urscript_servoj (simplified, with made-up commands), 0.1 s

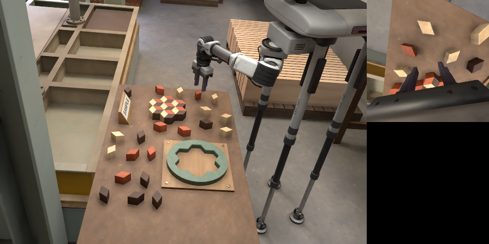R joints -60 107 80 134 71 85 88, 568 -60 115, 1 1 -100, -29 96 0, 50. Torso joints 615. Base. Camera 1164 1357 1020, -28 -75 -59, -95 29 9
servoj([-1.0445, 1.8748, 1.3968, 2.3428, 1.2420, 1.4841, 1.5383])
rq_move(138)
set_torso([0.615])
set_base([0.000, 0.000, 0.0000])

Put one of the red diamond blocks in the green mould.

servoj([-0.9090, 1.8675, 1.4565, 2.3643, 1.2892, 1.4443, 1.3336])
